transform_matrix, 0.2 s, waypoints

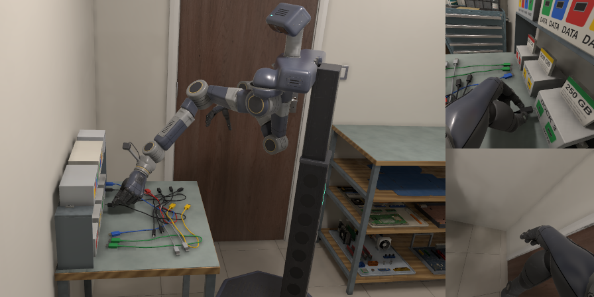R 390 -279 133, 0 0 -100, 100 0 0, 96, tips 15 -12 123, 21 106 124, 4 106 125, -13 107 122, -28 104 102. L 527 482 41, 55 34 -76, 52 -85 0, 0, tips 16 -36 124, 16 -59 126, 7 -45 63, -10 -43 56, -22 -42 51. Base. Camera -224 1760 834, 26 -90 -36, -95 -30 8
right matrix: 0.000 1.000 0.001 0.390 1.000 0.000 0.002 -0.279 0.002 0.001 -1.000 0.133; gripper: 0.096; thumb: 0.015 -0.012 0.123; index: 0.021 0.106 0.124; middle: 0.004 0.106 0.125; ring: -0.013 0.107 0.122; little: -0.028 0.104 0.102
left matrix: 0.649 0.524 0.552 0.527 0.396 -0.852 0.343 0.482 0.650 -0.004 -0.760 0.041; gripper: 0.000; thumb: 0.016 -0.036 0.124; index: 0.016 -0.059 0.126; middle: 0.007 -0.045 0.063; ring: -0.010 -0.043 0.056; little: -0.022 -0.042 0.051
base: 0.000 0.000 0.000

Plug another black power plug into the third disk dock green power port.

left matrix: 0.646 0.531 0.548 0.530 0.402 -0.847 0.348 0.482 0.649 -0.004 -0.761 0.041; thumb: 0.017 -0.046 0.121; index: 0.018 -0.048 0.122; little: -0.021 -0.041 0.051
